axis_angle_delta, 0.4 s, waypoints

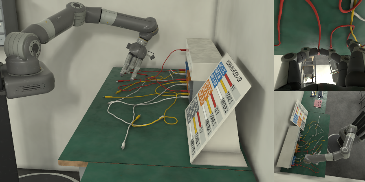R 608 140 37, -45 9 -89, -40 -91 11, 3, tips 0 -16 159, 30 95 176, 0 10 161, -30 103 173. Base. Camera -120 -1391 560, 43 83 -35, 89 -46 0

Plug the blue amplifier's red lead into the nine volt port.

position: 0.7 0.5 2.4; rotation: -0.16 0.00 0.99 24.0; gripper: 0.0; thumb: 0.0 1.1 -0.6; index: 0.0 -0.1 0.0; middle: 0.0 -1.7 -1.0; ring: 0.0 0.4 -0.3
base: 0.0 0.0 0.0
